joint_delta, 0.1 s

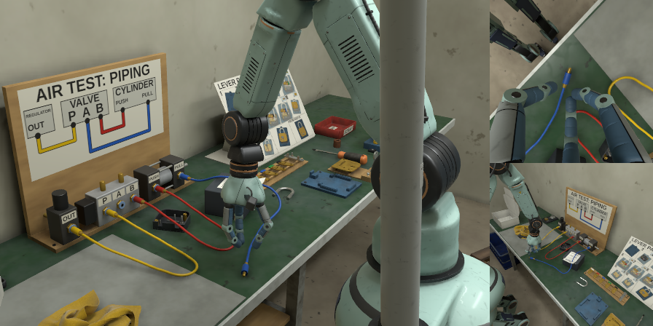R joints 1 21 133 20 25 -36, 314 30 74, -8 14 -99, 96 29 -4, 18, tips 0 -33 146, 8 4 147, -8 4 146. Torso joints 280. Base. Camera -247 815 676, 53 -75 -40, -81 -58 2

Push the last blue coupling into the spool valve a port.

R504547504573450419499t500500500i500500500m501500500 B500500500
